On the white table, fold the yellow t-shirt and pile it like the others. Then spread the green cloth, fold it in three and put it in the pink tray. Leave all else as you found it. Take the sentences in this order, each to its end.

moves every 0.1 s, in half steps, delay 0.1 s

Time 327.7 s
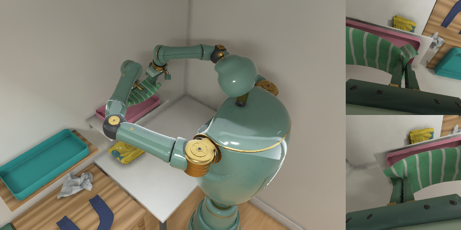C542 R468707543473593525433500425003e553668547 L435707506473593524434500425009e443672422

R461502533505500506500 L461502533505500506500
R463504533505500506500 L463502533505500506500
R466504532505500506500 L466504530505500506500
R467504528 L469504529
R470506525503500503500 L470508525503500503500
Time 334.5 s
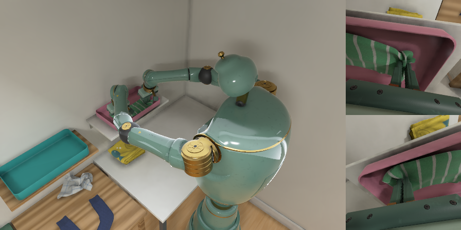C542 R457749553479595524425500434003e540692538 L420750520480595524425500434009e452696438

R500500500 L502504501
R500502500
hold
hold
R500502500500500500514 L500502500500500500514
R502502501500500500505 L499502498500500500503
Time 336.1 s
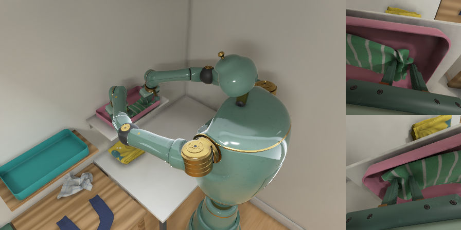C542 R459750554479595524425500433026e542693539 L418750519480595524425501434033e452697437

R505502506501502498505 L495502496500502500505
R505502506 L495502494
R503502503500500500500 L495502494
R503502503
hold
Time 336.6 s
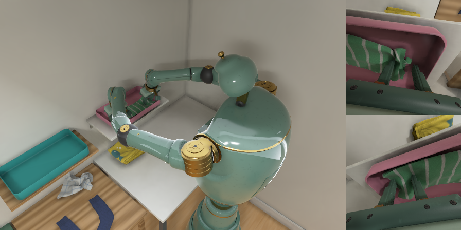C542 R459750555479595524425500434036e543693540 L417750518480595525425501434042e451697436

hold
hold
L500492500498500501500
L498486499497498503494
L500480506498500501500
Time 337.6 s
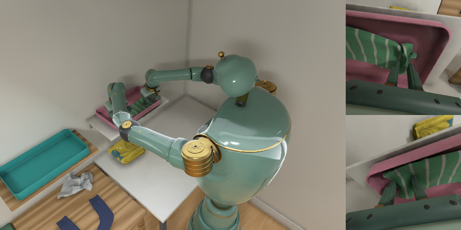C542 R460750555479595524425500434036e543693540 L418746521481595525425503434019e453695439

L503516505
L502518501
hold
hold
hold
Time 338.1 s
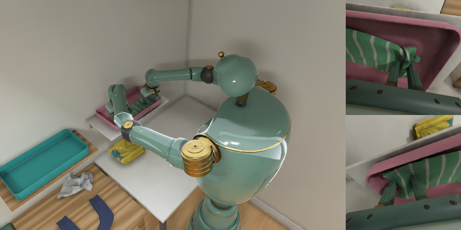C542 R460750555479595524425500434036e543693540 L419750522482595526424503435019e454696441

L500500500
L500502500
L500504500
L500504500
hold
L500504500
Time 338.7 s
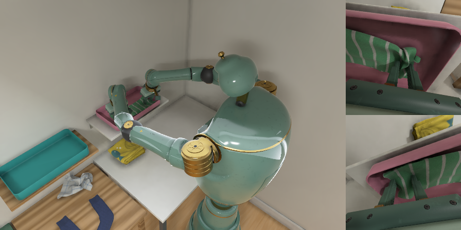C542 R460750555479595524425500434036e543693540 L418750522482595526424503435019e454696441

hold
hold
hold
hold
L501502498503502497500
L501502498504502495504
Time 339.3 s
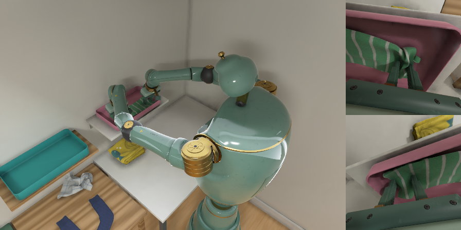C542 R460750555479595524425500434036e543693540 L418750522482595526424503435019e454696441

L499502498503502497500
L499502498502502499504
L497502497
L495502494501500498504
L495502494
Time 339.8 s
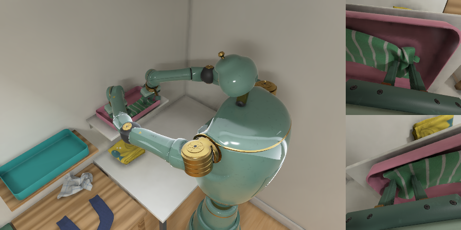C542 R460750555479595524425500434036e543693540 L418750522485595529423507436031e453697439

L497504495500500500504
L497502497
L495502496498500499505
L495502494
L497502495500500500504
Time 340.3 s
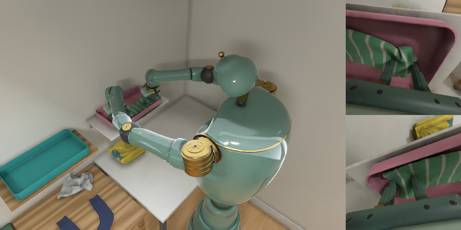C542 R460750555479595524425500434036e543693540 L417750521485595528424507436039e453697439

L497502497
L495502494
hold
hold
hold
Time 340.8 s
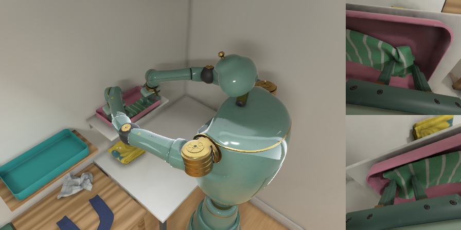C542 R460750555479595524425500434036e543693540 L416750520485595529423508436042e452697438

R502490501 L500490500
R502478501500500500497 L500478500500500500497
R500470500502498501500 L500470500501498502500
R501468498503496503500 L503468497500494506495
R499464498503496505500 L506466495500492508500
R500466500503496503500 L508466494500494506496
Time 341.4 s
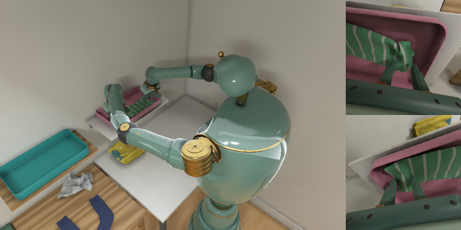C542 R460745555478594525426500433033e544691542 L416745520483594529425506434037e451695436

R500466500503496503500 L510466493500494506500
R499464498503496503497 L512464493500494506497
R499462496503496503500 L515462490500494506500
R501464496503496503500 L518464488500494506500
R502476499 L510476493
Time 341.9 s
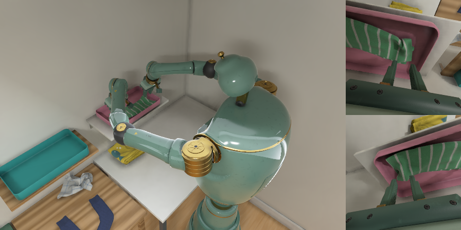C542 R459735555474593527429500430030e546686544 L419735518475593528429501430030e448692432

L504492499499498502500
L500500500
hold
hold
hold
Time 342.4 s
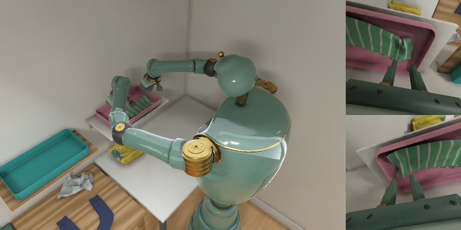C542 R459732555473592527429500429030e547685544 L420733517472592527430500428030e447691431

hold
R494508505 L506508500499504498500
R487516509498502499497 L513518499497506495500
R487520509499502498500 L515522498498506493500
R488520507499502498500 L513520498500506494500
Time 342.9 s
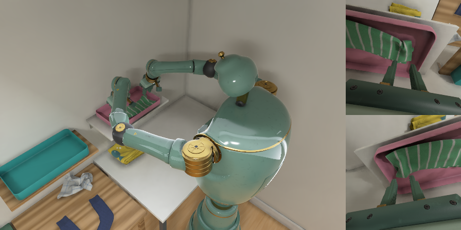C542 R459734556473592527429500429030e545686543 L421734517474593527429500430030e447691432

R490520507499504498500 L511520497499506496500
R492520506498504499500 L511522499497506495500
R494520507498502499500 L510522501498506493500
R496522507499502498500 L510520501497506495500
R494522505 L508520500
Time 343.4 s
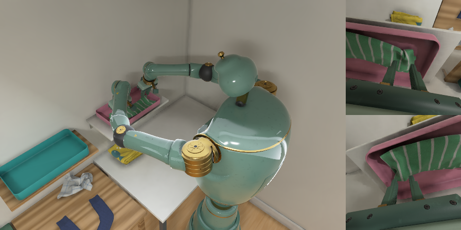C542 R455740558476594525427500431027e541689538 L424741517481595526425503434030e448695432

R495520503 L504522499501500498500
R496520505 L504520499
R496522505 L504520501
R498522506 L504520501
R500520506499500502497 L502520499
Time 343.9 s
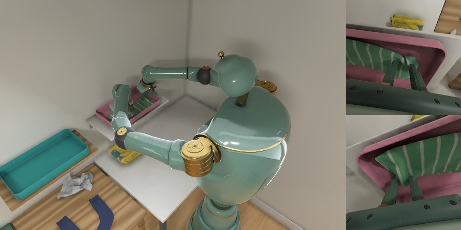C542 R454747560477594525427501432027e538692535 L426746518483595526424504435030e449698432

R501512502499500502509 L502512499
R502504501
hold
hold
hold
hold
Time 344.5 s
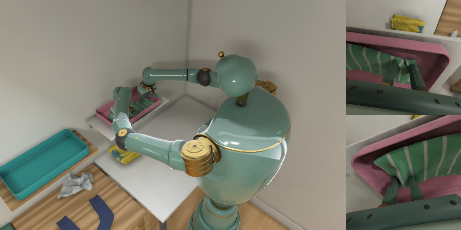C542 R454750561476594525427500432026e538693535 L426749517483595526424504435030e449699432

L500500500
hold
L502502501
R500502500
L501502498
L501502498
hold
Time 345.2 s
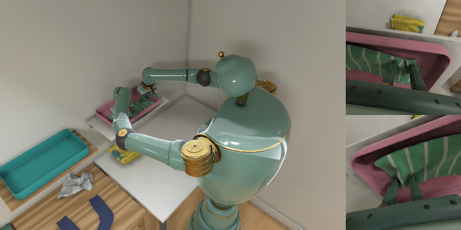C542 R454750561476594525427500432026e538693534 L426750517483595526424504435030e449699432

L502502501
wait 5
R502502499
hold
hold
hold
hold
L501502498501502498500
L501502498503502497500
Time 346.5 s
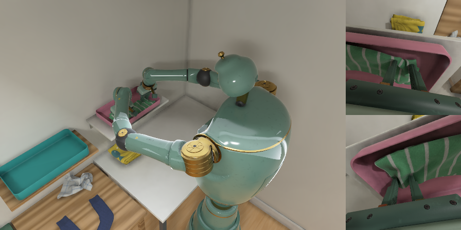C542 R454750560476594525427500432026e538693535 L426750518483595526424504435030e449699432

L501502498504502495504
L499500498503502497500
L499500498502500499505
L499502498
L497502497500500500504
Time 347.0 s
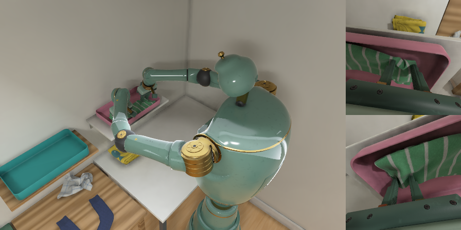C542 R454750560476594525427500432026e538693535 L426750517486595529423508436037e449700430

L497500497
L495500494500500500505
L495502494
R500500500
L497500497498500499503
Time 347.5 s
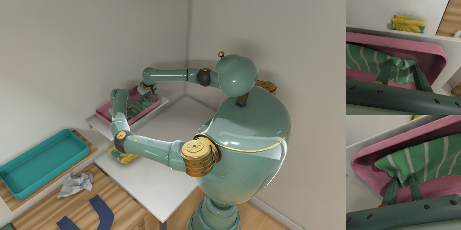C542 R454750560476594525427500432026e538693535 L425750516486594530423509436046e448700430

L495502496
L497502497
hold
hold
R500490500 L500490500
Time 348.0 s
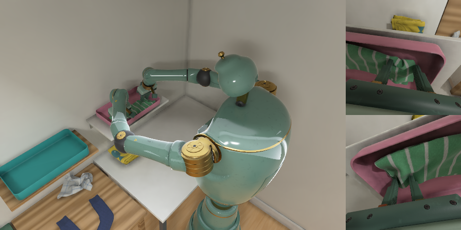C542 R454750561476594525427500432026e538693535 L424750516486595529423508436049e448700430

R500478500501500498506 L501478498
R501470498500500500500 L501470498501498504500
R503470497502498501505 L501468498500496506503
R505470497 L501468498500494506500
R506470495501498502506 L501470498500494506500
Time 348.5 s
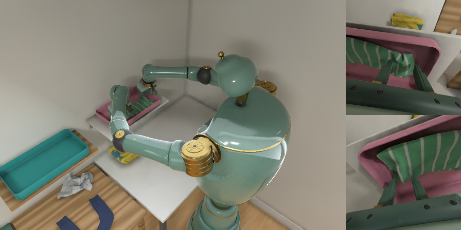C542 R454744560476594526427500431037e539691536 L424744516483594529424506435049e447698429

R509470492501498502500 L501470498500496506500
R511470491502498501506 L501468496500496506500
R511470491502498501500 L502468494500494506500
R513470489501498502506 L502470494500494506503
R515470485501496502500 L502470494500494506500
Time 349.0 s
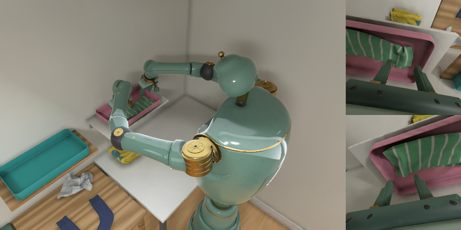C542 R456736558474593527429500430056e542688540 L424736515476593528428502431055e446694428

R514472487 L504472495501496504500
R509482492 L501482496499498502500
R503494497500500500500 L501492498
hold
hold
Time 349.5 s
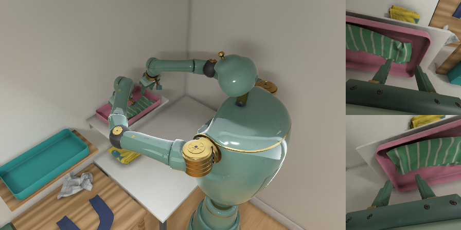C542 R459731556473592527430500429055e546686543 L424731514472592527429500429055e445691427

R526488491500498500503 L512490481501498502504
R549478481502496501507 L522480460501496502507
R562476478 L528476452
R562480478500498500504e553484534 L528478452500496500504
R560484480500496500500e551482531 L526484453500496500500
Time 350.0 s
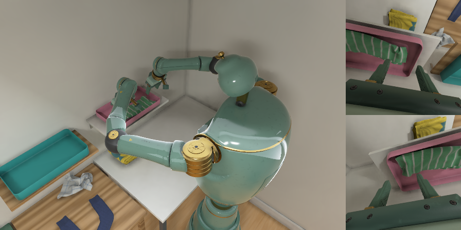C542 R467728553472592528431500428062e553684549 L428728507471591528431500428062e442690421

R558486479500496500504 L526488451500496500504
R560492478500496500500 L528492448500496500500
R563492476 L530492446
R564498475 L533496445499498498500
R563500476499500498504 L530500446499498498504
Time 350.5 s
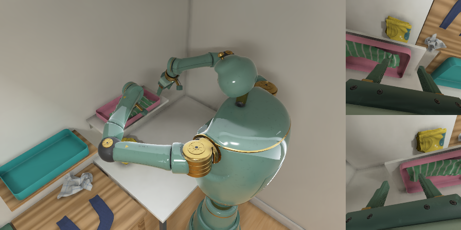C542 R485724547469591528433500426070e567681557 L436725493469591528433500426070e439688409

R563502476 L531502444
R564502475 L531502442
R565502475499500498500 L532504439
R565504475499500498504 L535506437497500497504
R566508473 L537506438
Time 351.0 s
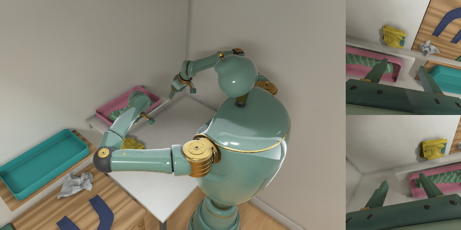C542 R501725540470591527433500425079e580679560 L445726477469591527434500425078e437686396

R566510473499500498500 L535508437
R566512473 L535512435
R564514475 L535514437
R540510484 L522510460
R514504494 L508504486499500498503
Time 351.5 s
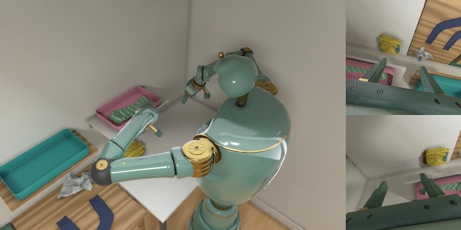C542 R518728533470592526434500425078e591679562 L454728461470592527434500425078e438686383

R500500500499500498500
L498500501498500499500
hold
R502500499 L502500499
R502500499 L502500499
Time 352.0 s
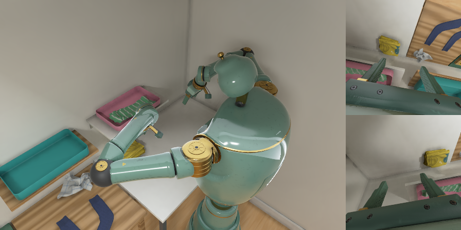C542 R518728533471592526434500425078e592679562 L454729460471592526434500425081e438686382

hold
hold
hold
hold
hold
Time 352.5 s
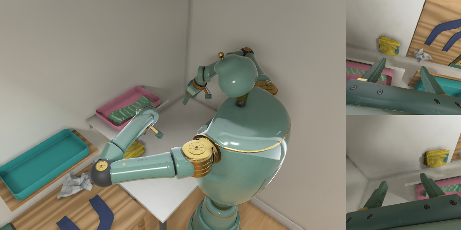C542 R519728533471592526434500425078e592679562 L454729460471592526434500425081e438686382

hold
hold
hold
hold
hold
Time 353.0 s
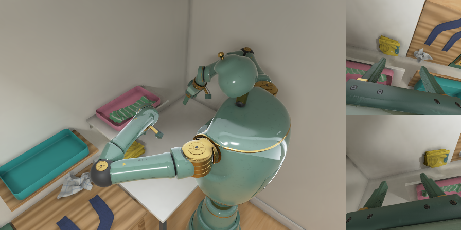C542 R519728533471592526434500425078e592679562 L454729460471592526434500425081e438686382

done
